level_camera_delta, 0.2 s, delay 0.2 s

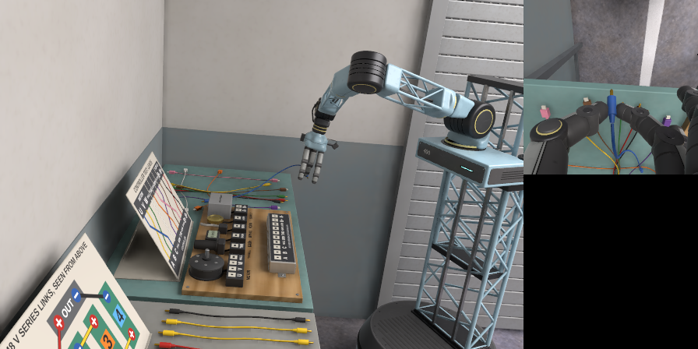R 245 671 2062, -20 98 -1, 2 -1 -100, 6, tips 0 -14 175, 30 95 176, 0 15 178, -30 95 176. Base. Camera 1612, 3 32 95, 100 -8 0

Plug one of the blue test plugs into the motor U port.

R437390482501501500494t500522489i500500500m500465481r500500500 B500500500
